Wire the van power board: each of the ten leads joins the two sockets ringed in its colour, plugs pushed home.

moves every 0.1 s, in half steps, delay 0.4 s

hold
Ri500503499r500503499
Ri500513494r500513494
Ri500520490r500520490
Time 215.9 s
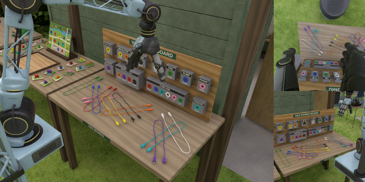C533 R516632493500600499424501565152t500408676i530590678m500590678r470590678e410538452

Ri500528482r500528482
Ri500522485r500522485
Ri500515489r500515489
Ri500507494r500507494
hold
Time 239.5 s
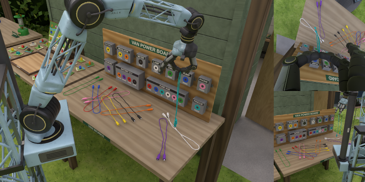C533 R560640511497599516406492533000t500489659i530595676m500507662r470594677e460548450

R421496591500538503500
R424498591501542501500
R428504579501540501500
R438508562501534501500
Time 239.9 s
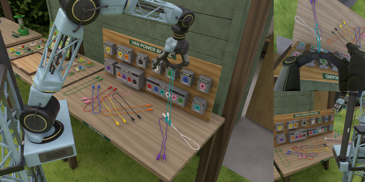C533 R550640522498599517409492540000t500489659i530595676m500507662r470594677e454546454

R452520536501526501500
R464530511501522501500
R477542486501522501500
R489550467501524501500
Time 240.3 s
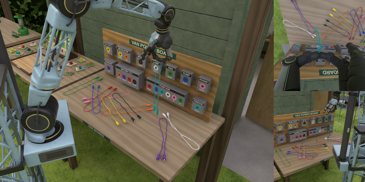C533 R534640541502599517424491564000t500489659i530595676m500507662r470594677e445543460

R497562446501530501500
R502570431501536501500
R505582417503544500500
R507590410503548500500
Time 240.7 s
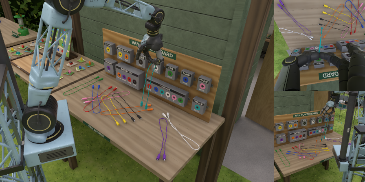C533 R526647545505598517437490577000t500489659i530595676m500507662r470594677e440541461

R504596404501548501500
R504596404501544501500
R506596405500534500500
R506594405500522500500
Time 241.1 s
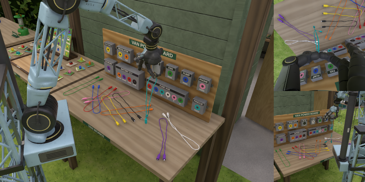C533 R526662532508598517460488591000t500489659i530595676m500507662r470594677e438540459

R504594404500512500500
R504594404
R506596405
R506596405
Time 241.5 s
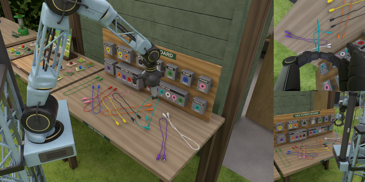C533 R528682512512598515490486599000t500489659i530595676m500507662r470594677e441541457

R506594405
R504594407499500499500
R504590410
R504584415
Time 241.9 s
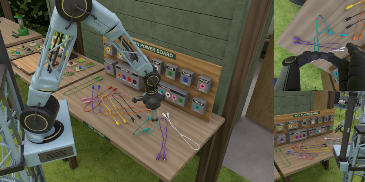C533 R529703491513598515495486599000t500489659i530595676m500507662r470594677e452545452

R504574424
R504566434
R503556443
R502548452r500500499
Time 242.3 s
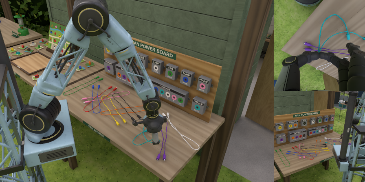C533 R530723472513598515495486599000t500489659i530595676m500507662r470594677e468553442

R502538460t500515488i500508496m500475478r500508496
R503530470t500499496i500517491m500497492r500519490
R499516484t500487499i500527482m500514498r500521488
R499502496t500485500m500518499r500516489
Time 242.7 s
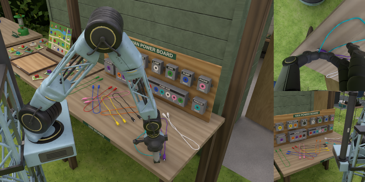C533 R531737457513598515495486599000t500489659i530595676m500507662r470594677e479563430

R500478500t500485502i500513490m500518502r500512491
R500460500t500492501i500507494m500509501r500511491
R500446500t500497500m500502500
R499442501i500501499m500499500r500503497
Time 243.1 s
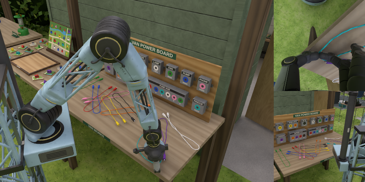C533 R531744451513598515495486599000t500487656i530610668m500508658r470610669e484568425

R499450501r500502498
R500466500
R503484500
Rt500501500
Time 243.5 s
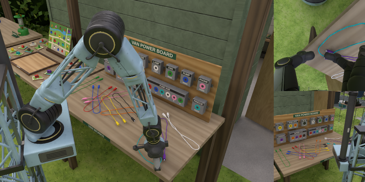C533 R531737450514598514495486599028t500474658i530624657m500525660r470623658e478563426

Rr500503497
hold
R498498504
R495496521
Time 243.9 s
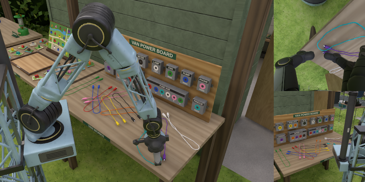C533 R531729451513598514495486599027t500473658i530625657m500524660r470623659e471558426

R494494544500498500500e500492538
R492490575499488499500
R488486597499476499500
R482484608499456496500
R484486610499438496500
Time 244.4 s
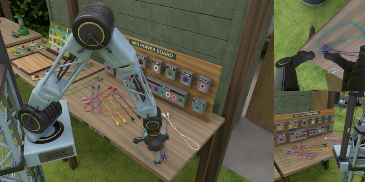C533 R530729453513598514495486599026t500474657i530625657m500524660r470622659e471557427

R485486608500430494500
R486486610502428496500
R485486608502428496500
R485486605503428494500
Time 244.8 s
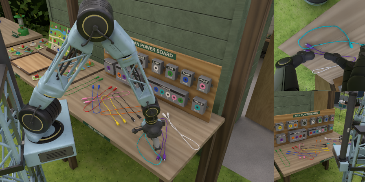C533 R528726474512598516471488595026t500474657i530625657m500524660r470622659e471555438

R487486607503428494500
R485486605504430496500e532524509
R487490607504430496500
R487498607506432497500
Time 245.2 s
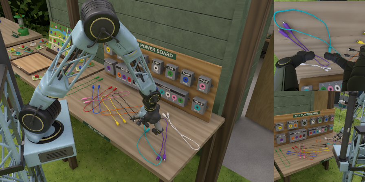C533 R524723497505598520426490567026t500474657i530625657m500524660r470622659e473557441

R487520598506444497500
R490544584504460499500
R492560559504478499500
R496562531501492499500
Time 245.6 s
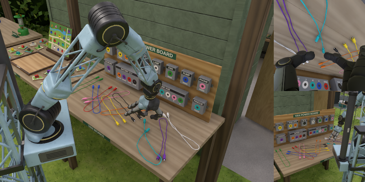C533 R521720520497597523402492520026t500474657i530625657m500524660r470622659e480562444

R500550508
R499536501
R499518499
hold
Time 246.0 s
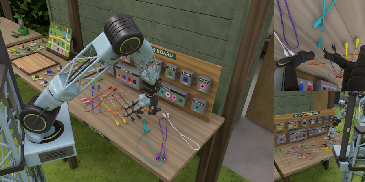C533 R519730536492597524400493494026t500474657i530624657m500524660r470622659e492573451

hold
R500500500
hold
hold
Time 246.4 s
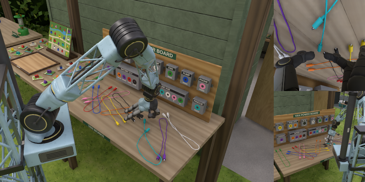C533 R519736536492597524400493495026t500474657i530624657m500524660r470622659e496578455

R499506499500504500500
R494518497500510500500
R492528497500514500500
R492534497500516500500
R494536497500514500500
R497534497500508500500
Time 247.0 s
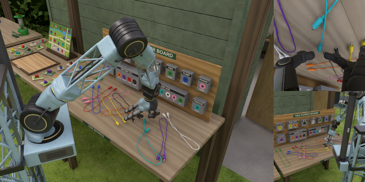C533 R519737536492597524400493496026t500474657i530624657m500524660r470622659e496578455

R500526497
R500514500
R497508500
Rt500499502
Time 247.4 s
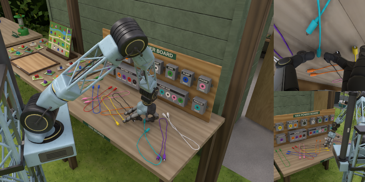C533 R518744536495597525400493506026t500474657i530624657m500524660r470622659e497579460

R496504498t500498503
hold
R497506500t500498503
Rt500498503
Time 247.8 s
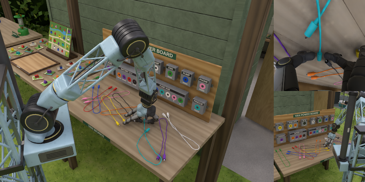C533 R518746536496597525400494507025t500475656i530625657m500524660r470622659e498581462

Rt500502502m500497500r500503498
R499506499t500504501m500495500
hold
R497504500m500495500
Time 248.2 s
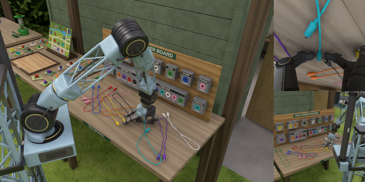C533 R518746536496597525400494507025t500475657i530625657m500524660r470622659e497580463

Rt500502501m500495500
Rt500502501m500495500
Rt500503501m500495500
Rt500503501m500495500
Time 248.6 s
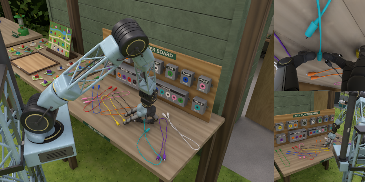C533 R518746536496597525400494507018t500478657i530625657m500519660r470624657e497580463

Rt500500501m500499500
R497506500t500501500i500498502m500496498r500498502
Rt500503498i500493506m500492495r500493506
Rt500505497i500493506m500489493
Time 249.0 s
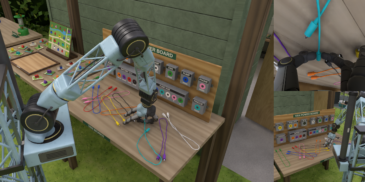C533 R518746536496597525400494507011t500480657i530625657m500514660r470625657e497580462

Rt500505498i500492506m500490494r500492506
Rt500506498i500492506m500490495r500492506
Rt500506499i500492506r500492506
R499504499i500492506r500492505
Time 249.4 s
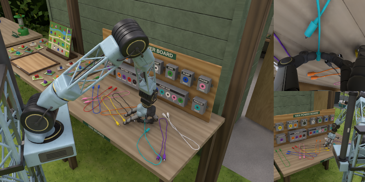C533 R518746536496597525400494507009t500480656i530621660m500513659r470621660e497581463

Rm500490495r500492505
R499496499t500512495i500492506m500481489r500492505
R499484499t500519490m500471479r500492505
R500462500t500521487i500492505m500468475r500492504
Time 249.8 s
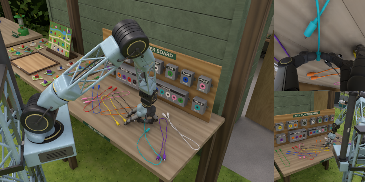C533 R518746536495597525401493507008t500481656i530617663m500512659r470612667e498581462

R500436500t500521488i500492505m500468476r500494503
R501414499500504503500t500517490i500492505m500471480r500493503
R507394496501508510500t500514492i500492505m500476484r500491504
R529398484502514520500t500513493i500492504m500477486r500493503e476472430
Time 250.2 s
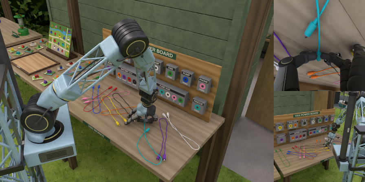C533 R517744535495597525401493508006t500482657i530611668m500512659r470602673e497580461

R560422467506522530500t500515491i500497501m500474482r500497501e503504427
R587452456508530539500t500518489i500499500m500469478r500501499
R606476444509534543500t500521486i500498500m500467474r500502499
R612490439512534543500i500497501m500466473r500502499
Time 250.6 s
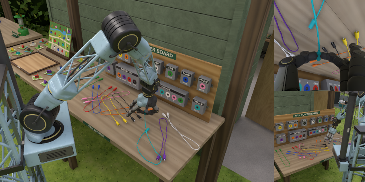C533 R518725535492597525401489512006t500483657i530601674m500512660r470593677e490571452

R613498437516534542500i500496501
R616502440519534542500i500498501r500501500
R619504446522536539500
R619508464522534536500
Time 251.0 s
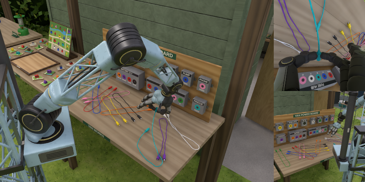C533 R536715525473590533413463531006t500483657i530597675m500512660r470593677e494576436

R616514491521528529500
R605520520517520522500
R584522542511512512500
R564520550
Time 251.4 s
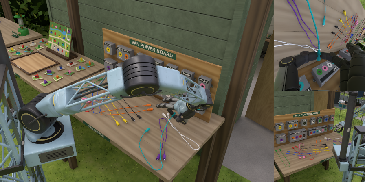C533 R560715513460575553437435543006t500483657i530595676m500512660r470594677e507598421

R549516550
R539516543
R528512531
R518506519m500466474
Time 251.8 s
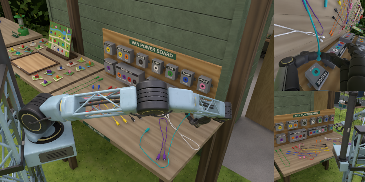C533 R580718518457563565452423543006t500483657i530595676m500512660r470594677e518621422

R507502510t500518489i500497501m500470479r500497501
R503502503t500515491i500493503m500475483r500493502
Rt500512493i500493503m500479487
Rt500510494i500497501m500482489r500498501
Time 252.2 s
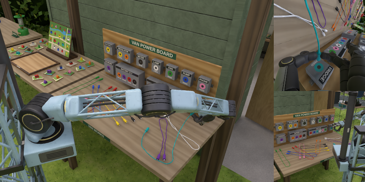C533 R588721526458563565452423543006t500483657i530595676m500512660r470594677e522630432

R501498501i500502499r500503499
R504498504500502500500
R507498507i500504498r500504499
R507498510
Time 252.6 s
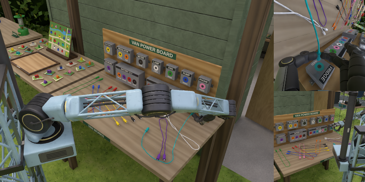C533 R588721527458563566452423543006t500482657i530589679m500512660r470588678e522632433

R507498510
R505498509
R507498507501502499500i500502500r500501499
R508498509
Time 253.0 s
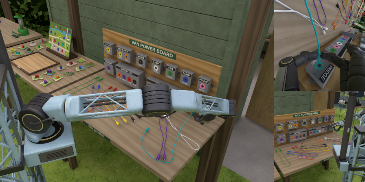C533 R589721528459563566453423543006t500482657i530592677m500512660r470593677e523632434

R508498509
R507498510
R505500509
R507498507500502500500
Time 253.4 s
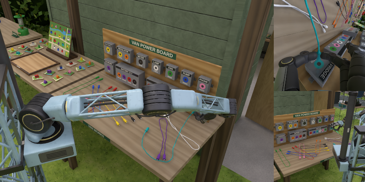C533 R591720529459563566452423543006t500482657i530594676m500512660r470594677e523633435

R507500510
R505500512
R504500510
R504500510
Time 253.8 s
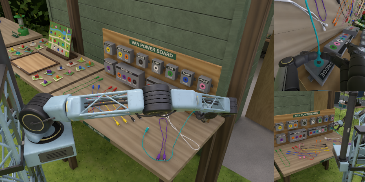C533 R592720531460563567452423543006t500482657i530595677m500512660r470594676e523634437

R504502510
R504504510
R505502509
R508500509t500512493m500479487
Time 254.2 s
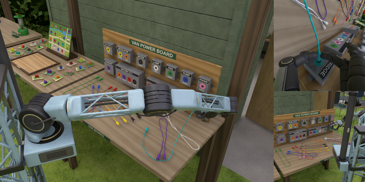C533 R594720534460563567453423544006t500482657i530595677m500512660r470594676e524636439

R511500512t500515492m500476484
R511502512t500517490m500472480
R512502513t500519488m500470477
R512502516t500521487m500467474
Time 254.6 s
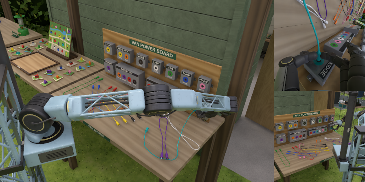C533 R594721535460563567453423544006t500482657i530595677m500512660r470594676e524637441

R513500515t500521486m500465472
R500500500
R501502499
R501502499
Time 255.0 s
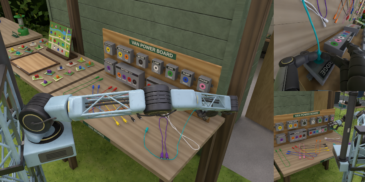C533 R595721536460563567453423544006t500483657i530595677m500512660r470594676e525639444

hold
hold
hold
hold
